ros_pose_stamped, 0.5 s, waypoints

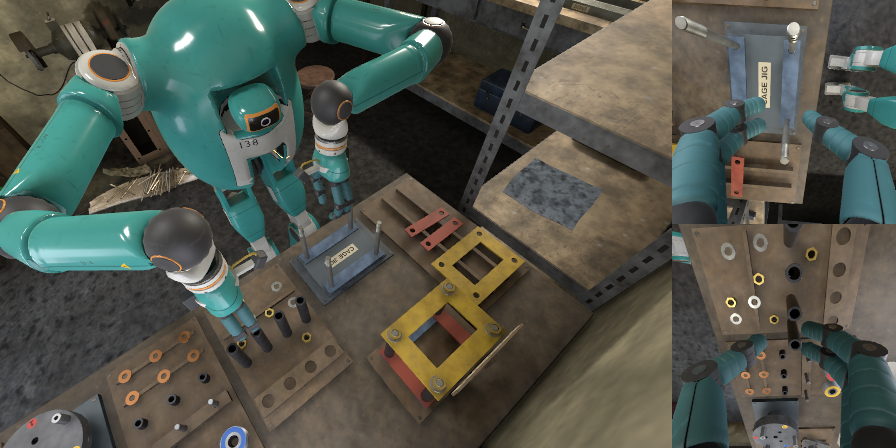R 508 -273 169, 0 0 -100, 100 -1 0, 33, tips 0 -26 145, 12 25 146, -12 25 147. L 404 5 155, 5 -14 -99, -100 0 -5, 35, tips 0 27 145, 12 -26 147, -12 -26 146. Base. Camera 794 -251 705, -49 34 -80, 62 79 -5
right_pose: {position: {x: 0.5082, y: -0.2734, z: 0.1694}, orientation: {x: -0.710, y: -0.705, z: -0.001, w: 0.001}}
right_gripper: {position: 0.0332}
right_thumb: {thumb_x: 0.0000, thumb_y: -0.0256, thumb_z: 0.1454}
right_index: {index_x: 0.0115, index_y: 0.0247, index_z: 0.1463}
right_middle: {middle_x: -0.0115, middle_y: 0.0247, middle_z: 0.1466}
left_pose: {position: {x: 0.4040, y: 0.0052, z: 0.1554}, orientation: {x: 0.704, y: -0.707, z: 0.067, w: 0.031}}
left_gripper: {position: 0.0352}
left_thumb: {thumb_x: 0.0000, thumb_y: 0.0266, thumb_z: 0.1449}
left_index: {index_x: 0.0115, index_y: -0.0258, index_z: 0.1467}
left_middle: {middle_x: -0.0115, middle_y: -0.0255, middle_z: 0.1462}
base: {forward: 0.0000, left: 0.0000, turn_left: 0.000}

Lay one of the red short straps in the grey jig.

right_pose: {position: {x: 0.5082, y: -0.2730, z: 0.1694}, orientation: {x: -0.710, y: -0.705, z: -0.001, w: 0.001}}
right_gripper: {position: 0.0337}
right_thumb: {thumb_x: 0.0000, thumb_y: -0.0260, thumb_z: 0.1454}
right_index: {index_x: 0.0115, index_y: 0.0248, index_z: 0.1463}
right_middle: {middle_x: -0.0115, middle_y: 0.0248, middle_z: 0.1465}
left_pose: {position: {x: 0.4706, y: 0.1474, z: 0.1646}, orientation: {x: 0.705, y: -0.709, z: 0.023, w: -0.005}}
left_thumb: {thumb_x: 0.0000, thumb_y: 0.0267, thumb_z: 0.1449}
left_index: {index_x: 0.0115, index_y: -0.0259, index_z: 0.1466}
left_middle: {middle_x: -0.0115, middle_y: -0.0256, middle_z: 0.1461}
